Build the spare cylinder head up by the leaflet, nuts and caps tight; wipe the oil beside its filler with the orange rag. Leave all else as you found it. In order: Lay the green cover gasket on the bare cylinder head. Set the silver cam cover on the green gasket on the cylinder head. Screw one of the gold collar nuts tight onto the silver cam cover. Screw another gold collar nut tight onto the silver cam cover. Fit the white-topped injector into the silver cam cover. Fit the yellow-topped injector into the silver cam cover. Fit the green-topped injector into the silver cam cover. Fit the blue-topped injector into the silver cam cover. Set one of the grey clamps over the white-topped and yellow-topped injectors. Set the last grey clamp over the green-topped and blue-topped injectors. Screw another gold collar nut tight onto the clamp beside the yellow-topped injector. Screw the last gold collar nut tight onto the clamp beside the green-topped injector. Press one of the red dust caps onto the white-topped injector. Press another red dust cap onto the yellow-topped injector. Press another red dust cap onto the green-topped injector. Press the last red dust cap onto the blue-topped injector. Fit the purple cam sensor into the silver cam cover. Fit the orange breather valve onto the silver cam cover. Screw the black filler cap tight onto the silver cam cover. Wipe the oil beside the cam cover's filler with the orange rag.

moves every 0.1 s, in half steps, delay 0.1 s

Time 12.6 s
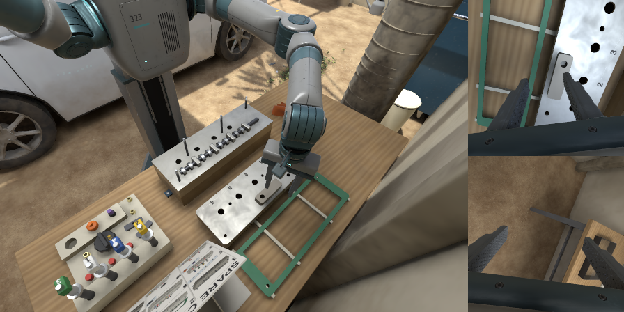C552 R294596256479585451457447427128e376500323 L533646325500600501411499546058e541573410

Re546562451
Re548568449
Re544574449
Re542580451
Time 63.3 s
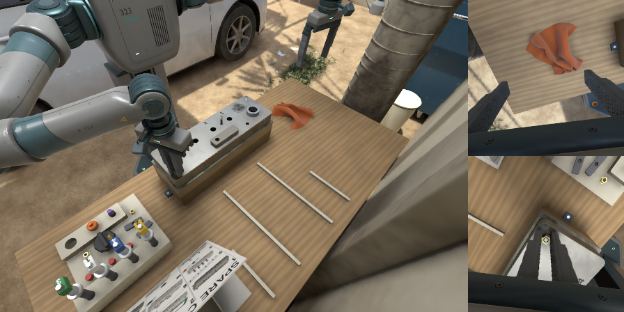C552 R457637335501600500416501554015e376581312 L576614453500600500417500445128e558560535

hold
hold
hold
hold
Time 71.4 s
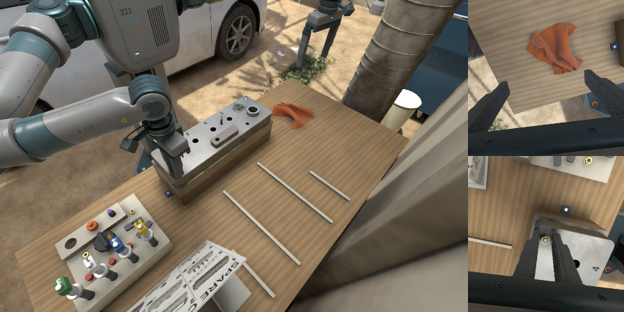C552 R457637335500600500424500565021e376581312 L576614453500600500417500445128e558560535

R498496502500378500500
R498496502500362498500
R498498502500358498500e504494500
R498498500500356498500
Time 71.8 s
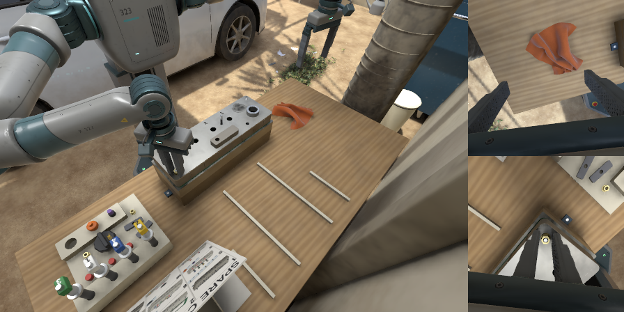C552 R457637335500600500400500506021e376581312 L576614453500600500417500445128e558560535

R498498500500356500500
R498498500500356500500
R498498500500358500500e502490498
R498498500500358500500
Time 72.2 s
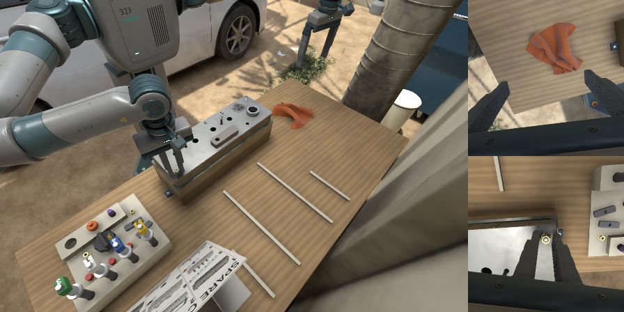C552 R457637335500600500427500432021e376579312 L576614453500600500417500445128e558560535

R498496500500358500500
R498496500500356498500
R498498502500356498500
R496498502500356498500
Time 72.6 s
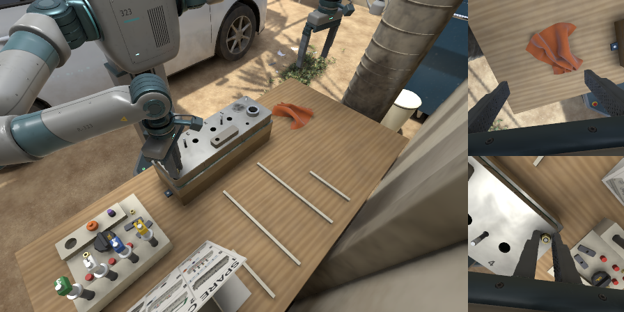C552 R457636335500600500498500400021e375579312 L576614453500600500417500445128e558560535

R498498502500356500500e506496501
R498498500500356500500
R498498500500356500500
R498500500500356500500
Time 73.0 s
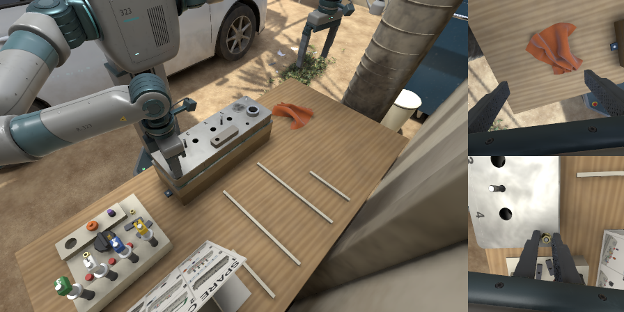C552 R457636335500600500571500429021e376578312 L576614453500600500417500445128e558560535

R498498500500356498500
R498498502500356498500e504496500
R498498502500358498500
R496498502500358500500
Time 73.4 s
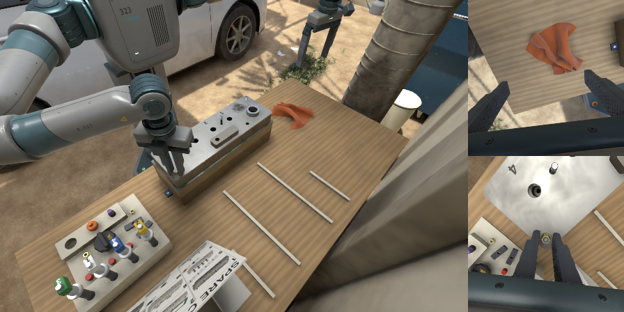C552 R457636335500600500600500502021e376578312 L576614453500600500417500445128e558560535

R496498500500358500500
R498498500500356500500e500494498
R498498500500356498500
R498498500500364498500
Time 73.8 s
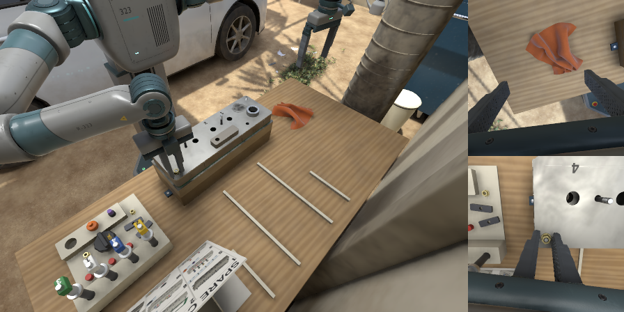C552 R457636335500600500568500573021e376577311 L576614453500600500417500445128e558560535

R498498502500400498500
hold
hold
R498498500500494500479
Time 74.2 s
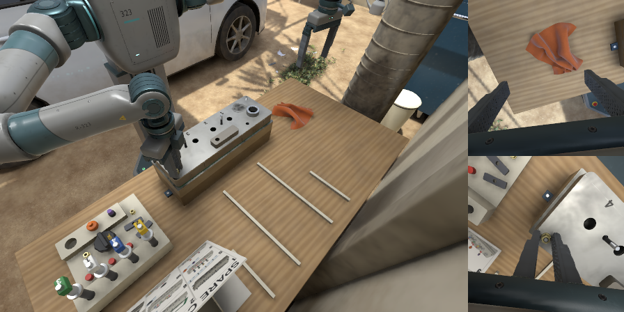C552 R457636335500600500521500598021e375577311 L576614453500600500417500445128e558561535

R498498500
hold
hold
R498498500500508500500
R498498500500546500500
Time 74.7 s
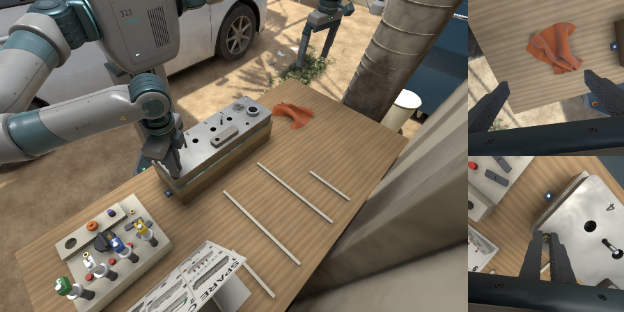C552 R457636335500600500520500598012e375577311 L576614453500600500417500445128e558561535

R498498500500588500500
R498498500500622500500e502498500
R498498500500636500500
R498498500500642502500
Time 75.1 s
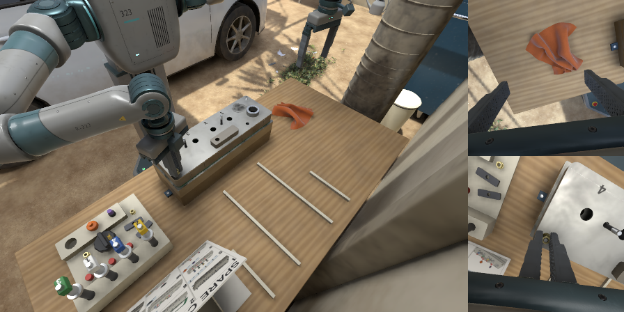C552 R457636335500600500563499578012e375577311 L576614453500600500417500445128e558560535

R498498500500644502500
R498498500500644502500
R498498500500644500500
R498498500500644500500e504500500
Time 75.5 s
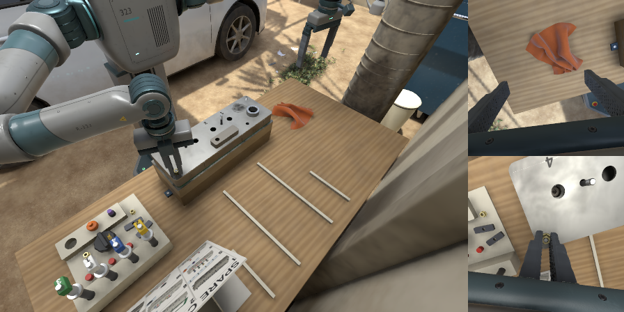C552 R457636335500600501600500509012e375578312 L576614453500600500417500445128e558560535

R498498500500644500500
R498498500500644502500
R496498500500644502500
R496498500500642502500
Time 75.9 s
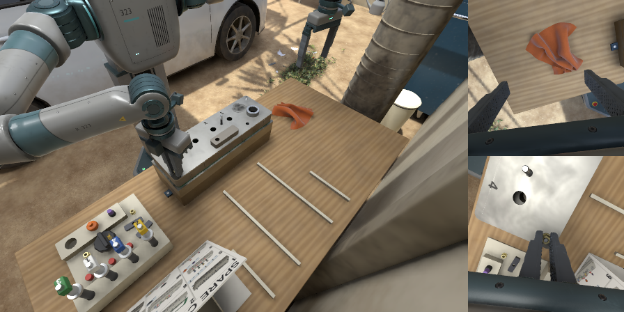C552 R457636335500600500576500434012e375578311 L576614453500600500417500445128e558560535

R496498500500642502500
R496498500500644502500e506502501
R496498500500644502500
R496498502500644502500
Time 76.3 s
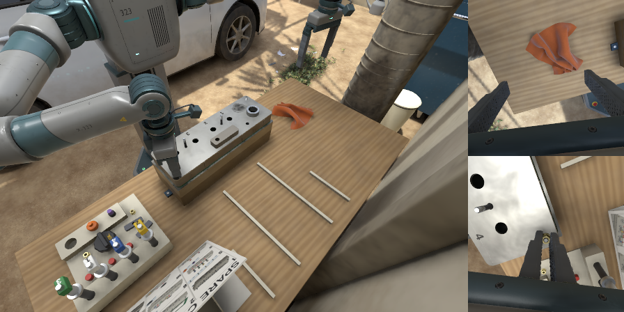C552 R457636335500600500505500400012e375579312 L576614453500600500417500445128e558560535

R496498502500644500500
R496498502500644500500e502500500
R496498502500644500500
R496498502500642502500
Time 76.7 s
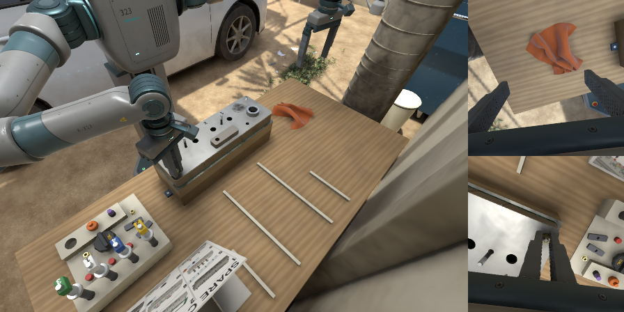C552 R457636335501600500432500427012e375579312 L576614453500600500417500445128e558560535

R498498502500642502500
R498498502500644502500
R498498502500644500500
R498498502500644500500e502504500
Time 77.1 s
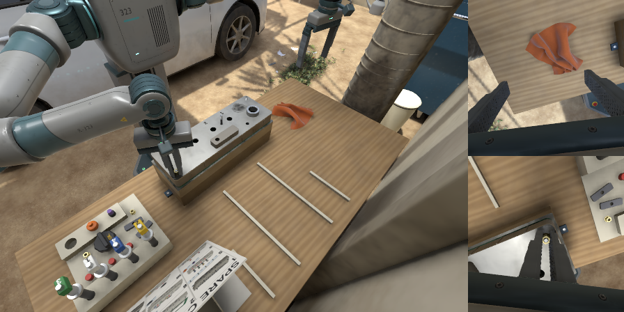C552 R457636335500600500400500499012e376580312 L576614453500600500417500445128e558560535

R498498502500636500500
R498498502500598500500
R498498502500556500500
hold
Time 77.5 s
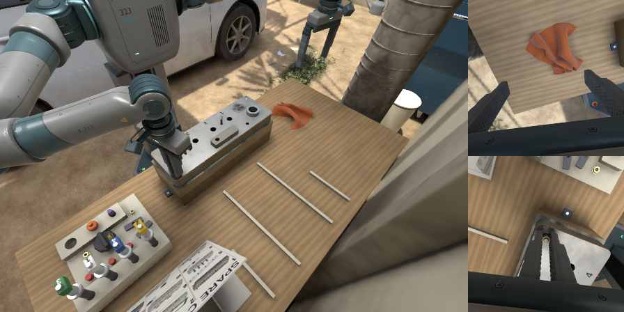C552 R457637335500600500422500562012e376581312 L576614453500600500417500445128e558560535

hold
hold
hold
R498498502500500500510
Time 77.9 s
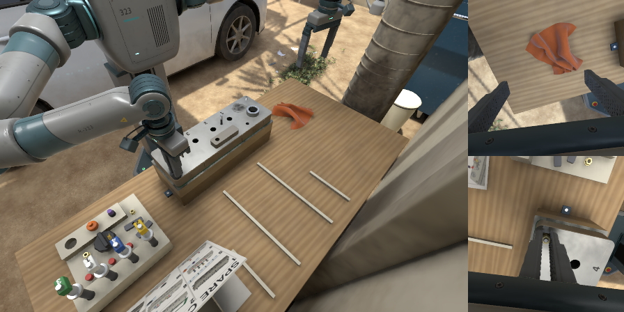C552 R457637335500600500425500567012e376581312 L576614453500600500417500445128e558560535

R498498502500500500509
hold
hold
R498498500500476500500
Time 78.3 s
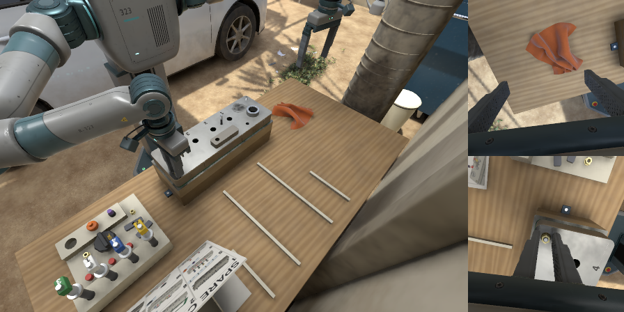C552 R457636335500600500425500567021e376581312 L576614453500600500417500445128e558560535

R498498500500432500500
R498498500500392500500
R498498500500368500500e498494498
R498500502500360498500
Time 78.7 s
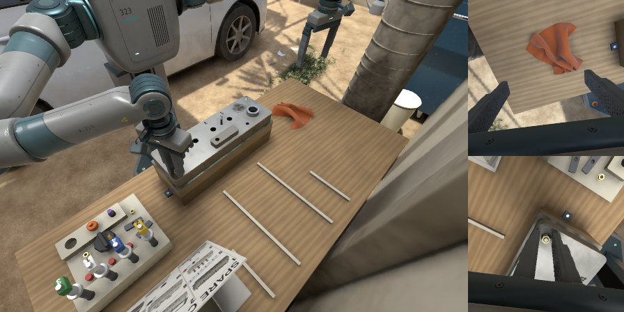C552 R457636335500600500403500525021e376580312 L576614453500600500417500445128e558560535

R498500502500358500500
R496500502500356500500
R498498500500356500500
R498498500500356500500e504494500
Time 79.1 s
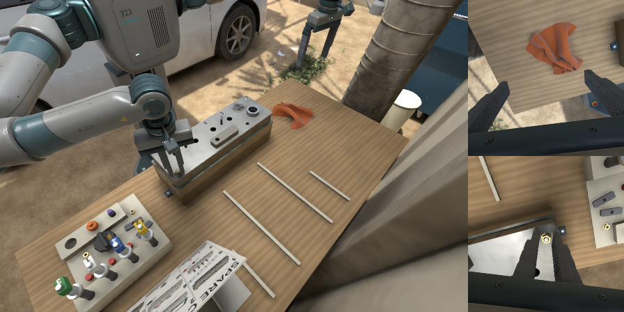C552 R457637335500600500415500448021e376580312 L576614453500600500417500445128e558560535

R498498500500356500500
R498498500500356500500
R498498500500358500500
R498498502500358500500
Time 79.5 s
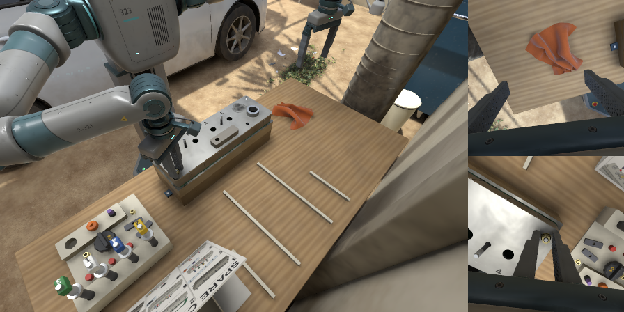C552 R457636335500600500479500402021e376579312 L576614453500600500417500445128e558560535

R498498502500358500500e504496500
R498498502500356500500
R498498500500356500500
R498500500502356500500
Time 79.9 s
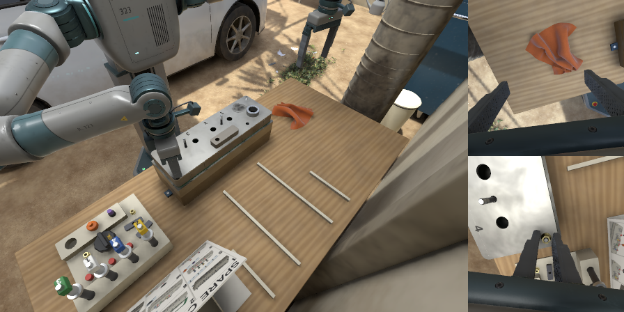C552 R457636335500600500555500417021e376578312 L576614453500600500417500445128e558559535

R498500500502356500500e498492498
R498500502502356498500
R496498500500356498500
R496496502500356498500
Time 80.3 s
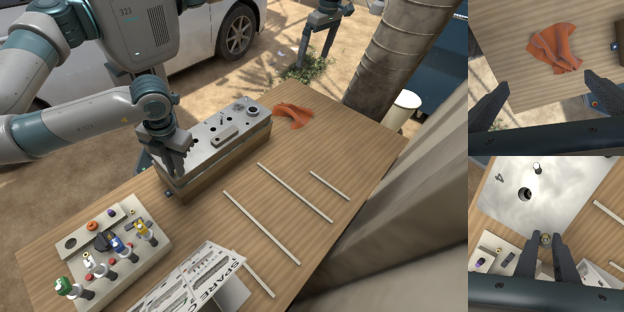C552 R457637335500600501598500482021e376577311 L576614453500600500417500445128e558560535

R496498502500356498500
R498498502500356500500
R498500500500358500500e504498500
R498498500500358500500
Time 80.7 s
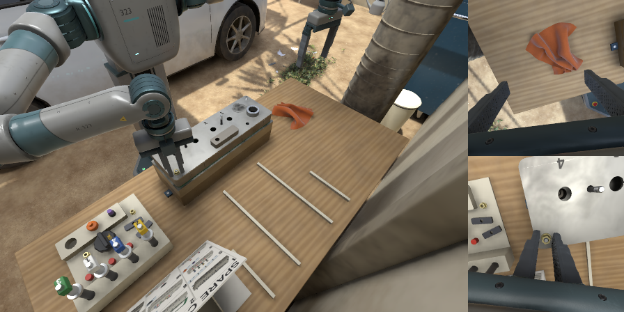C552 R457636335500600500581500559021e376577311 L576614453500600500417500445128e558560535

R498498500500358498500
R498500502500380498500
R498498500500422498500
R498498500
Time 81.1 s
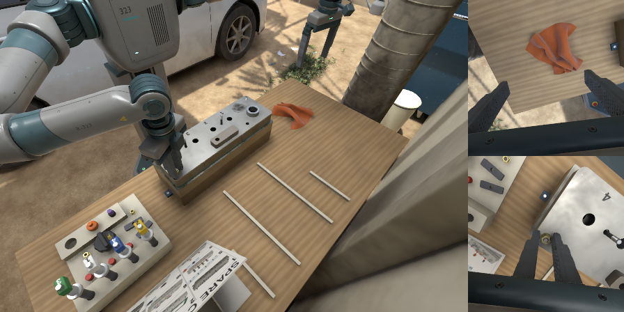C552 R457637335500600500525500597021e375577312 L576614453500600500417500445128e558559535

R498498500
R498498502500498500479
hold
hold
hold
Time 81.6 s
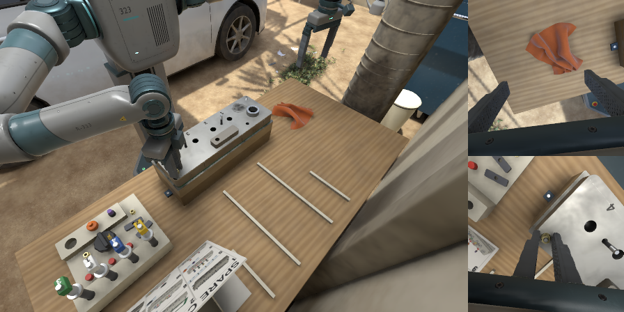C552 R457636335500600500520500598021e375577312 L576614453500600500417500445128e558559535

hold
hold
R498500500500524500500
R498500500500566500500e504500500
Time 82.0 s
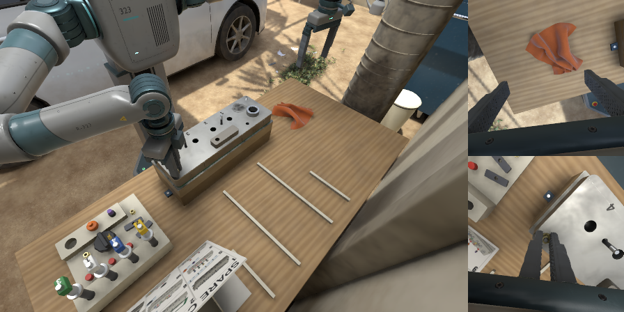C552 R457636335500600500520500598012e375577311 L576614453500600500417500445128e558559535

R498500500500608500500
R498500500500632500500
R498500500500640500500e506502501
R498500500500642500500
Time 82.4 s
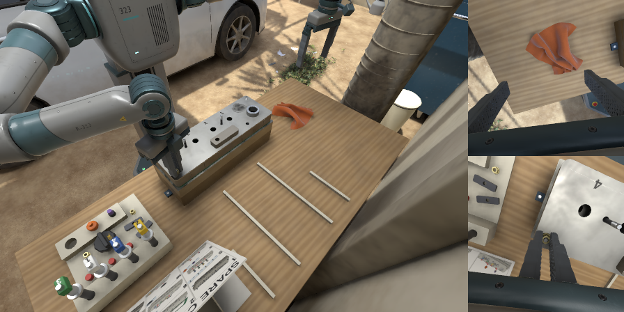C552 R457636335500600500570500571012e375577312 L576614453500600500417500445128e558559535

R498500500500644502500
R498500500500644502500
R498500500500644502500e508504501
R498500500500644502500
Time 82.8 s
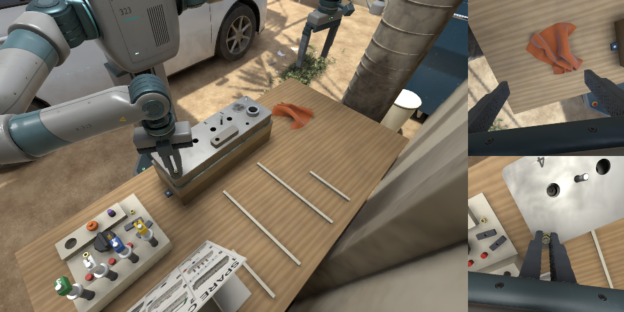C552 R457637335500600501600500499012e375578312 L576614453500600500417500445128e558560535

R498500500500644502500
R498500500500644502500
R496500500500644502500e506502501
R496500500500644502500
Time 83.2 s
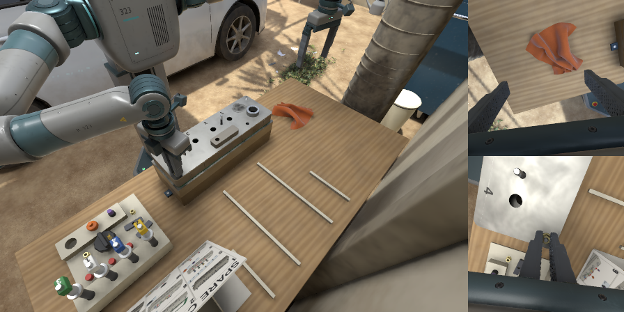C552 R457637335500600501569500427012e375579312 L576614453500600500417500445128e558560535

R496500500500644502500
R496500500500644502500
R496500502500644502500e506504501
R498500502500644500500
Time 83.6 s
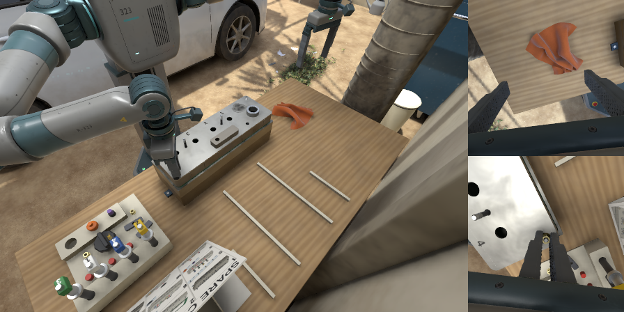C552 R457637335500600500495500400012e375579312 L576614453500600500417500445128e558560535

R498500502500642500500
R498500502500642500500
R498500502500644500500e504502500
R498500502500644500500
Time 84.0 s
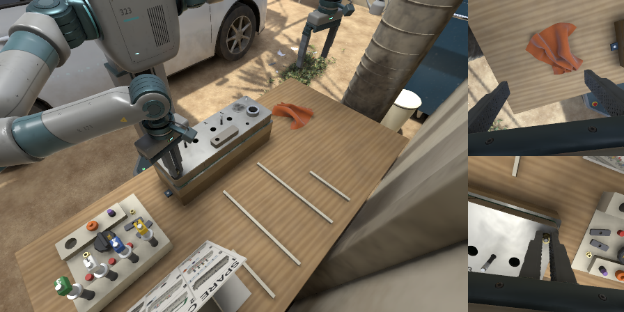C552 R457637335500600500425500434012e375580312 L576614453500600500417500445128e558560535

R498500502500644500500
R498500502500644500500
R498500502500644500500
R498500502500644500500e504504500
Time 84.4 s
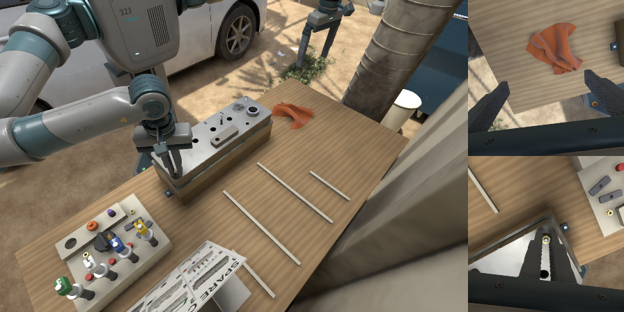C552 R457637335500600500400500509012e376581312 L576614453500600500417500445128e558560535

R498500502500620500500
R498498502500576500500
R498498502500536500500
hold
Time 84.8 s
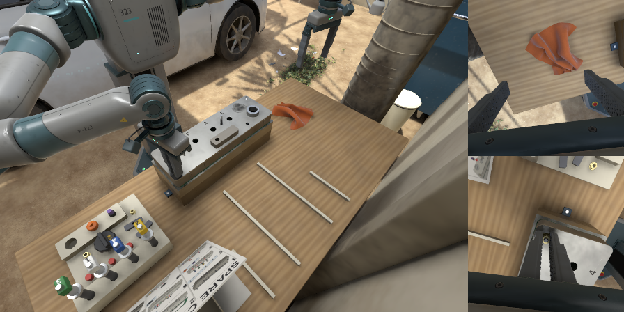C552 R457637335500600500424500565012e376581312 L576614453500600500417500445128e558560535

hold
hold
R498498502500500500510
R498498502500500500509
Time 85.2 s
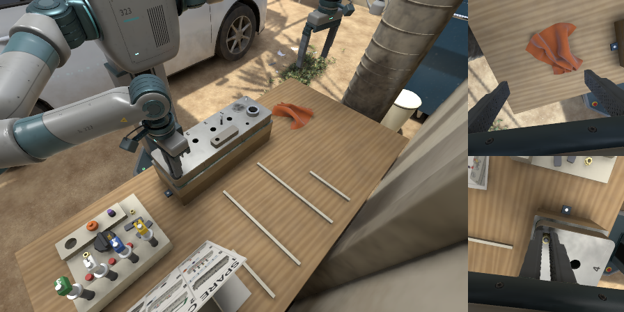C552 R457637335500600500426500567015e376581312 L576614453500600500417500445128e558560535

R498498500500492500500
R498500500500456500500
R498500500500412500500
R498500500500378500500
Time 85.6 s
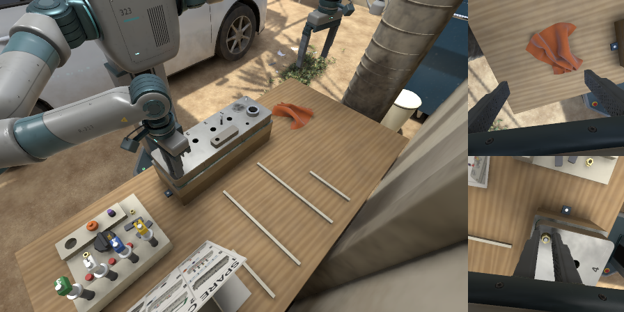C552 R457637335500600500418500558021e376581312 L576614453500600500417500445128e558560535

R498498500500362500500
R498498502500358500500e500492498
R498498502500356500500
R496498502500356500500
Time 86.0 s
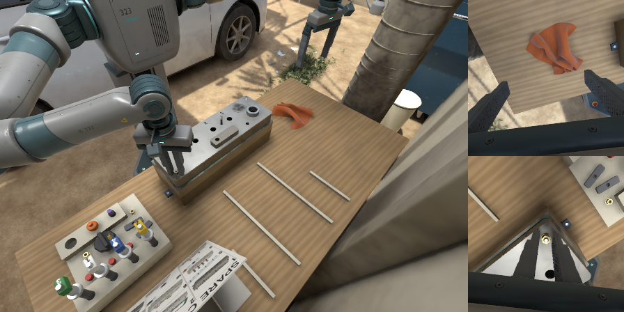C552 R457637335500600500401500486021e376580312 L576614453500600500417500445128e558560535

R498498500500356500500
R498498500500358500500
R498498500500358500500e504496500
R498498500500358500500
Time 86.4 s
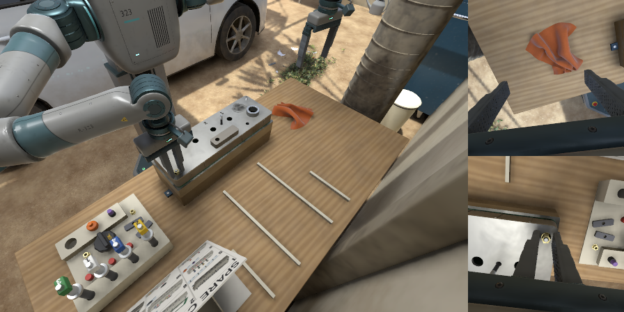C552 R457637335500600500441500419021e376580312 L576614453500600500417500445128e558560535

R498498500502356500500
R498500500502356500500
R498500502500356498500e502494500
R498498502500356498500
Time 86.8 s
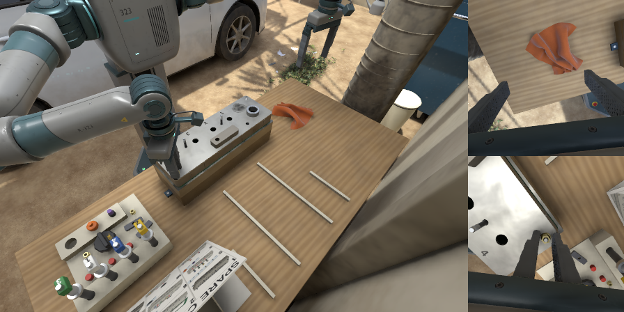C552 R457637335500600500518501402021e376579312 L576614453500600500417500445128e558560535

R498498502500356498500
R496498500500356500500
R496498500500356500500
R498498500500356500500e504494500
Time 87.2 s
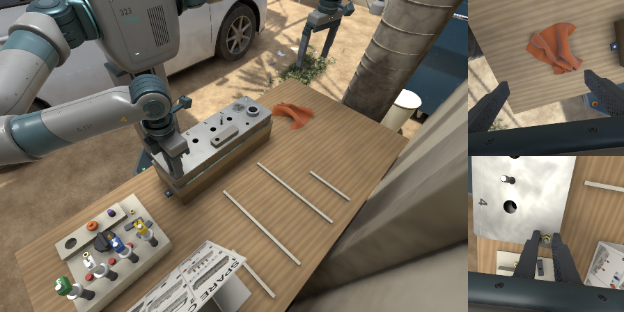C552 R457637335500600500583500445021e376578312 L576614453500600500417500445128e558560535

R498498502500356498500
R498500502500358498500
R496500502500358498500
R498500500500358500500
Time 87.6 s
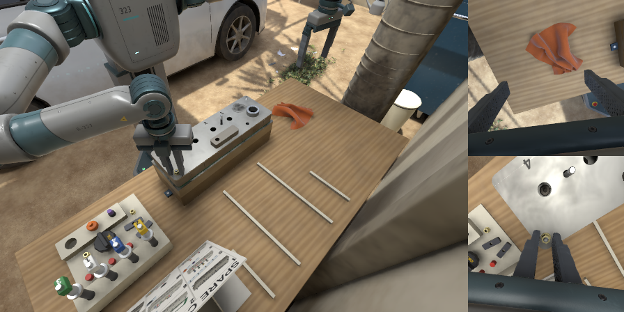C552 R457637335500600500598500522021e375577312 L576614453500600500417500445128e558559535

R498498500500356500500
R498498500500356500500e502492498
R498498500500364498500
R498498500500402498500
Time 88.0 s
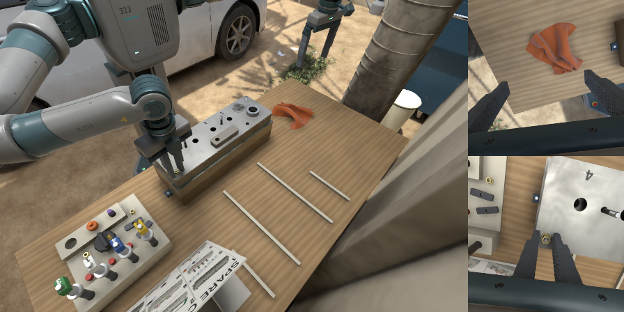C552 R457637335500600500552500585021e375577311 L576614453500600500417500445128e558560535

R498496502500444500500
hold
R498498502500494500479
hold
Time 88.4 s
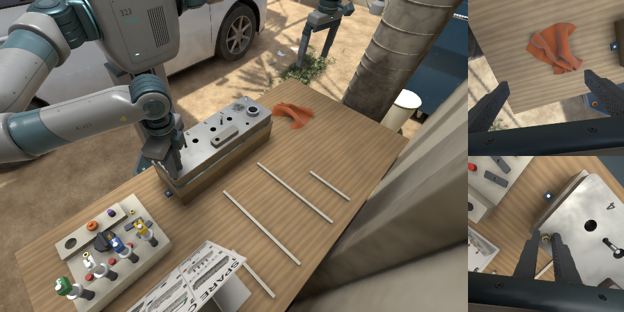C552 R457637335500600500521500598021e376576311 L576614453500600500417500445128e558560535

hold
hold
R498500500500508500500
R498500500500544500500
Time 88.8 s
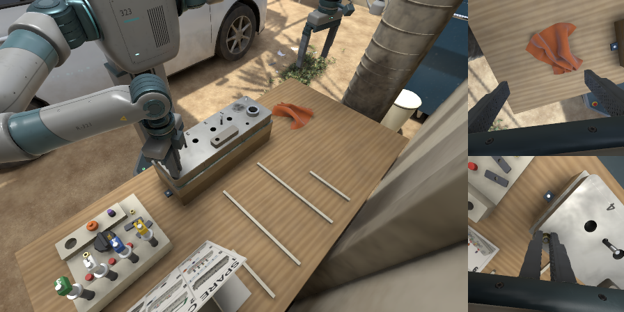C552 R457637335500600500521500598012e375576311 L576614453500600500417500445128e558560535

R498500500500588500500
R498500500500622500500
R498500500500636500500
R498500500500640500500e502502500
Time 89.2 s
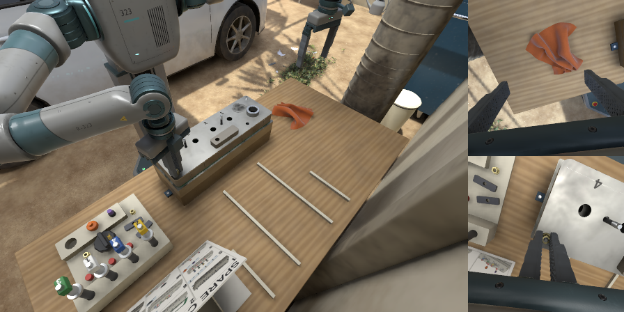C552 R457637335500600500570500571012e375577311 L576614453500600500417500445128e558560535

R498500500500642500500
R498500500500644500500
R498500500500644500500
R498500500500644500500
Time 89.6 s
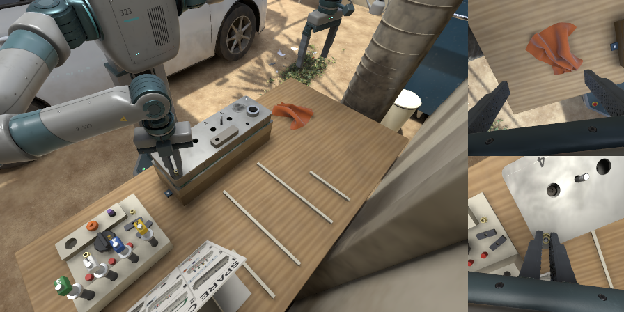C552 R457637335500600500600500499012e375578311 L576614453500600500417500445128e558560535

R498500500500642500500e502502500
R498500500500642502500
R498500500500642502500
R496500500500644502500
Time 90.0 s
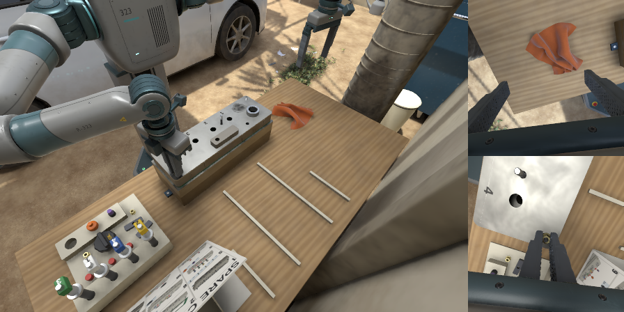C552 R457637335500600500569500428012e375578312 L576614453500600500417500445128e558560535

R496500500500644500500
R496500500500644500500
R496500500500642500500e502500500
R496500502500642502500
